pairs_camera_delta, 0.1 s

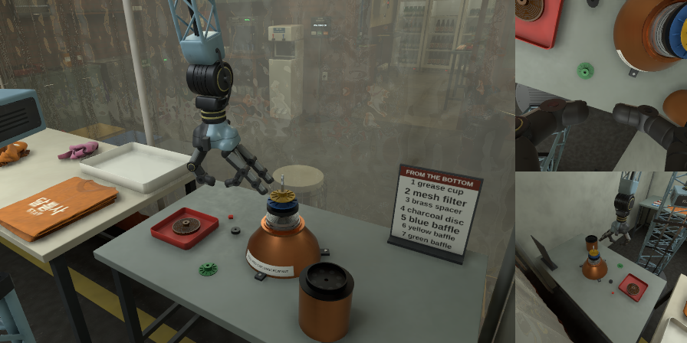R -98 35 951, 4 91 42, 96 8 -26, 26, tips 0 -26 158, 30 125 156, 0 23 160, -30 125 157. Camera 693, -3 -91 -42

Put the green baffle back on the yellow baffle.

position x=-14 y=+54 z=+19 rotation rx=+0.4 ry=+11.7 rz=+5.6 grip=-1 thumb thumb_x=+0 thumb_y=+0 thumb_z=+0 index index_x=+0 index_y=+0 index_z=+0 middle middle_x=+0 middle_y=+0 middle_z=+0 ring ring_x=+0 ring_y=+0 ring_z=+0
